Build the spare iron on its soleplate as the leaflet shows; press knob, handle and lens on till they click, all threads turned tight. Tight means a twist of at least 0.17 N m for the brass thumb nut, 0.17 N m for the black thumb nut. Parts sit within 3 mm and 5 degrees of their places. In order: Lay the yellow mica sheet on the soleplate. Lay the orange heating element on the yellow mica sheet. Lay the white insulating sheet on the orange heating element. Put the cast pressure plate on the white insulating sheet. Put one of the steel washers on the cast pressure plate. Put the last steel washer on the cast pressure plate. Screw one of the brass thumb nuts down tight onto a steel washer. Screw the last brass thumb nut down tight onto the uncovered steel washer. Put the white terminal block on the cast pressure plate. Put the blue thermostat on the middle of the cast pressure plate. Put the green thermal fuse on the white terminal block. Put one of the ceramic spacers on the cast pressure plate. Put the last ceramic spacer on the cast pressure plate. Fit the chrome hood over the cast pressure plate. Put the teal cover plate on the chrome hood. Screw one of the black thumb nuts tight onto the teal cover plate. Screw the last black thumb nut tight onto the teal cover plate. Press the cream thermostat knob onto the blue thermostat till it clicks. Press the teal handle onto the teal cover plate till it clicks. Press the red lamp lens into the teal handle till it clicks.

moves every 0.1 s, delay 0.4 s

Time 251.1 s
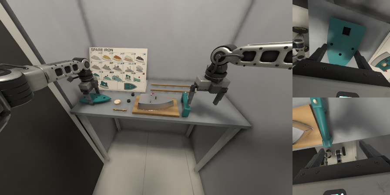C537 R568577336501600500600499494110e605509276 L420596372500600500506500600086e411532300

L549489481
L549489482
L550490482500501500500e516491507
L549490482e518490507
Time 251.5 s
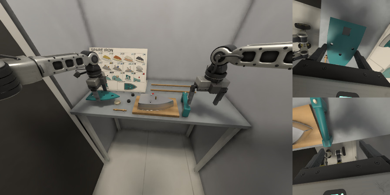C537 R568578336501600500600499494110e605510276 L438588365499600500507500600086e410526299

L549489482e522489508
L549490482
L549490482499501500500
L549490481
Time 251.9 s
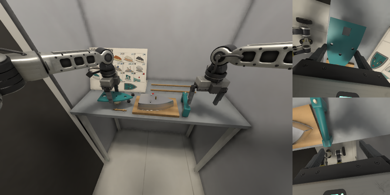C537 R568578336501600500600499495110e605509276 L459583357500600500508500600086e414523301

L549489481
L546490482e530491504
L542492484500501499500
L535499487
